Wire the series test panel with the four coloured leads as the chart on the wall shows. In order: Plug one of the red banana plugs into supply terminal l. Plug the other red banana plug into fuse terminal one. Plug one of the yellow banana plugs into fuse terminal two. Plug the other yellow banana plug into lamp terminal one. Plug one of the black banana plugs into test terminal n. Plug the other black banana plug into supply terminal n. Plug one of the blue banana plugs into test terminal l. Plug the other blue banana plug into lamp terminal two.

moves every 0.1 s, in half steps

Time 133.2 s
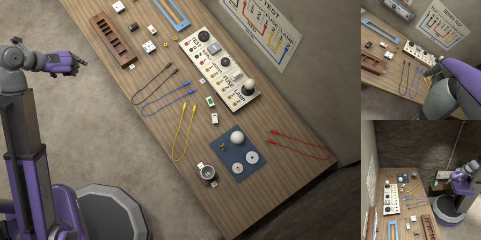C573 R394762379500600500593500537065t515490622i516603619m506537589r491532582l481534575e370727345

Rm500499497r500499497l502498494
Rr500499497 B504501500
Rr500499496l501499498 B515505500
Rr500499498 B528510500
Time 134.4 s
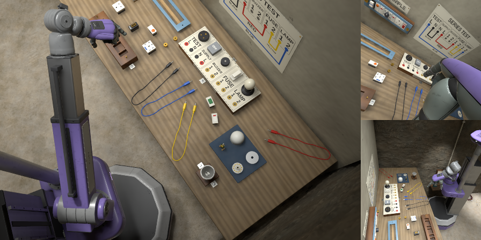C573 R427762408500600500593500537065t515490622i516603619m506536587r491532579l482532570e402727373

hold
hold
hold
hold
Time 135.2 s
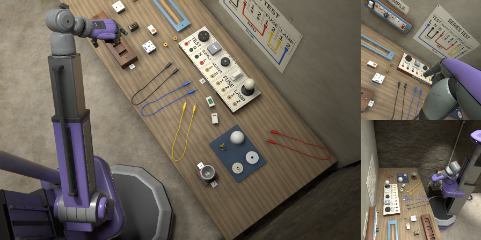C573 R430763408500600500593500537063t515491622i516603619m506536587r491532579l482532570e404727374

R554518472505496502500t500509500i499493502
R568524464506494504500t500510500i499491503
R584528456508492504500t500511500
R595532450510490505500t500511500i500494502
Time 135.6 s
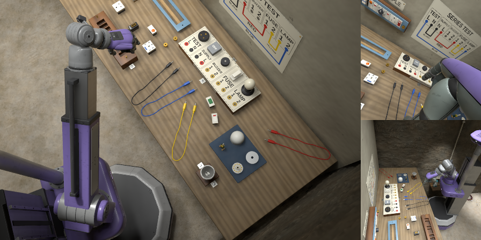C573 R444768401497600504591501542047t515503622i515594621m506536587r491532579l482532570e416732365

R602534447510490505500t500511500i500493501
R604536447510490505500t500509500i500491502
R602536447510490505500t500507500i500489501
R601536445508490505500t500505500i500491501
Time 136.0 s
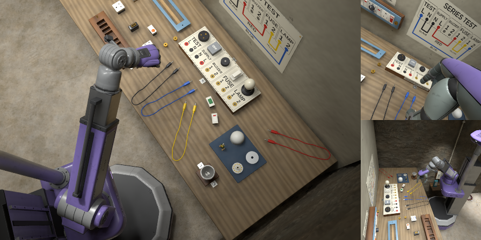C573 R464776391492599511587502549031t515513622i515583623m506536587r491532579l482532570e435739351

R603538445508488505500t500504500i500490500
R604538447508490505500t500504500i500490500
R604536447510490505500t500505500i500492500
R602536447508490505500t500506500i500492500
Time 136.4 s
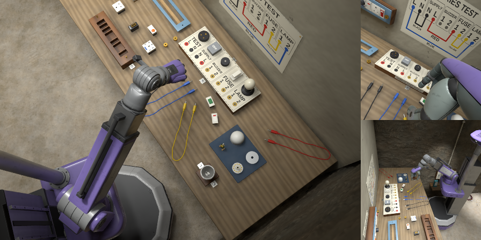C573 R484783381487598516583502556021t515519622i515572623m506536587r491532579l482532570e455747339

R603536445509490507500t500507500i500494500
R602536447509490507500t500507500i500493500
R602536447508490505500t500508500
R602536447508490505500t500504500
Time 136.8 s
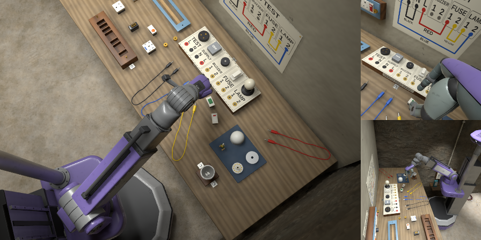C573 R502790372481596520579503561010t515526622i515565623m506536587r491532579l482532570e475754328

R603536445509490507500t500505500
R601536445507490508500t500504498i500496499r500500499
R602536447507490506500t500501500i499500500
R602538447507490506500t500501500i500501500
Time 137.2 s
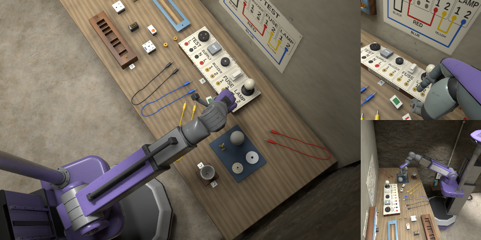C573 R525798361473593524573504568004t515530622i516563622m506536587r491532578l482532570e497760317

R604538447507490508500
R602536447507490508500
R602536447507490508500
R602536447507490508500
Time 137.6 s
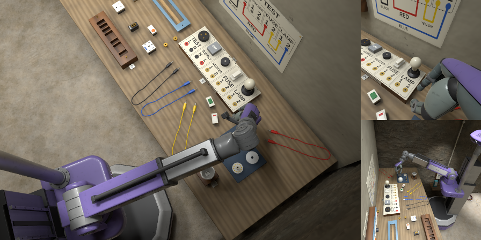C573 R545806351465590526567505574005t515531622i515565623m506536587r491532578l482532570e521767308

R602538447507490508500
R600538448505490509500
R598540449505490509500
R599542451505490509500
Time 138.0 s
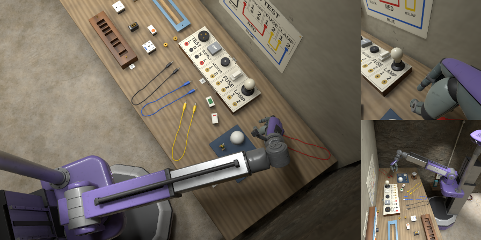C573 R565814340457586527561506579005t515531622i515565623m506536587r491532578l482532570e545775298

R593548453505490509500
R585552458505490507500
R564560466505492507500
R542564476504494505500
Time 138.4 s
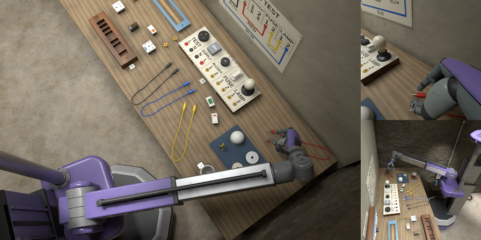C573 R581826333451583527556506583005t515531622i515565623m506536587r491532578l482532570e566786291

R523560487503494503500
R511554494
R503544497
R499532498500500500500
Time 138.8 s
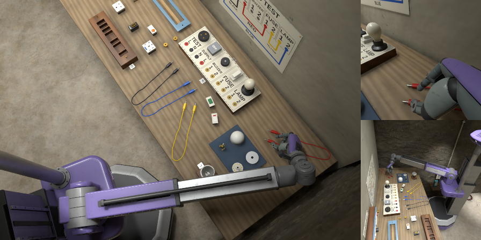C573 R583836332449582527554506584005t515531622i515565623m506536587r491532578l482532570e571796289

R497516499
hold
hold
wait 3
R499496498
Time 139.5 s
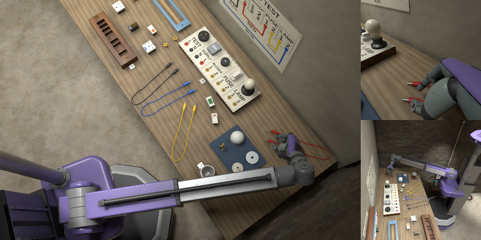C573 R583838332449582527554506584005t515531622i515565623m506536587r491532578l482532570e571798289

hold
hold
hold
R496508501
R496520501498498501500
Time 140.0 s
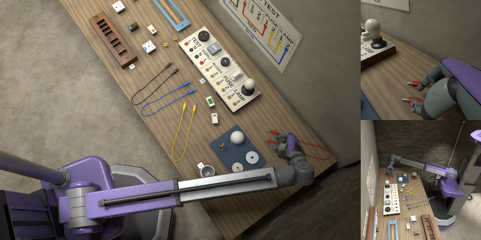C573 R583839332449582527554506584005t515531622i515565623m506536587r491532578l482532570e571799289

R496528501
R496526501500498500500
R496520501
R497514499
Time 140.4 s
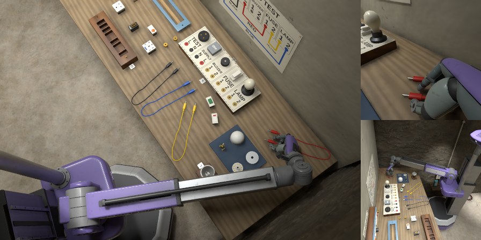C573 R582844332448582526553506585005t515531622i515565623m506536587r491532578l482532570e571803290

R499510498
R499506498
hold
hold
Rt500504500
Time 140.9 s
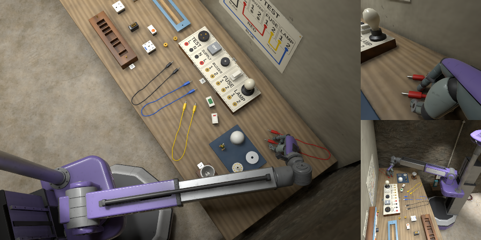C573 R583845332449582526553506585005t515531622i516564622m506536587r491532578l482532570e571805290

Rt500505500i500499500
Rt500505500
Rt500505500
Ri500496499
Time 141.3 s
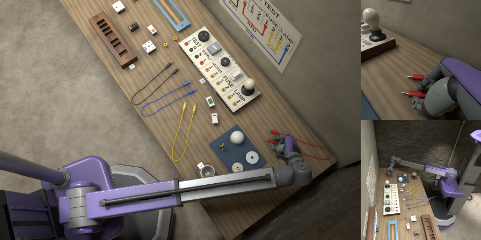C573 R583845332449582526553506585000t516536622i516564622m506536587r491532578l482532570e571805290

Rt499504500i500495499
Rt499505500
Rt500503498i500501500
Rt500508496i501496499m500499497r500499497l501500498
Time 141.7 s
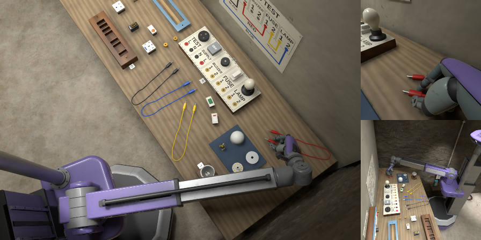C573 R583845332448582526553506585000t516538622i516563622m506536587r491532578l482532570e571805290

Rt500512494i501490498m500498496r500499496l501499496
Ri501489497m500498496r500499496l502499496
Rm501498496r500499496l502499496
Rt501511496i502488497m501498496r500499496l502500496
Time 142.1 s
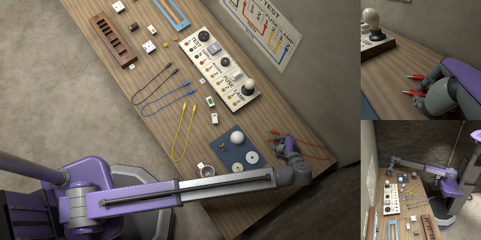C573 R583845332449582526553506585000t516540621i516562622m506534583r492530574l483531565e571805290

Rm501498496r500499496l501499496
Rm500499496r500499496l501499496
R497496499t501513495i502487496m500499496r500499496l500499496
R494482502t501514495i502486496m500499496r500499496
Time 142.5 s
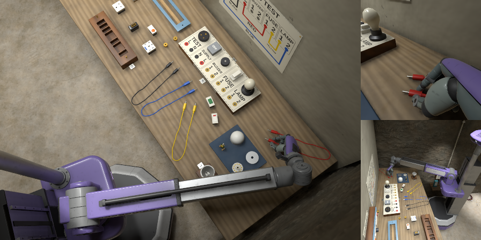C573 R583845332448582526553506585000t516539621i516561622m507533579r492529570l484530560e571805290

R493462505t501512496i502489497m500499496r500499496
R491440505t500507498i501494499m500499496r500499496l500501499
R490422508t500505498i501495499m500499496r500500496
R489402510m500500496
